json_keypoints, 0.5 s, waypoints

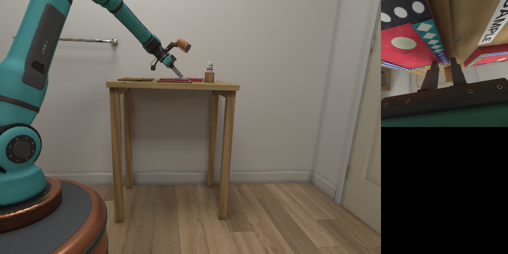R 873 -263 834, 25 -66 -71, 93 36 0, 25. Camera -444 -681 869, 94 25 -23, 26 -96 3
{"arm": {"points": [843.3, -183.6, 919.7, 852.4, -270.5, 834.4, 894.2, -254.5, 834.3]}}

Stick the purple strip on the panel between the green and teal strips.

{"arm": {"points": [802.5, -129.2, 986.6, 789.9, -222.1, 899.3, 874.0, -189.8, 899.2]}}
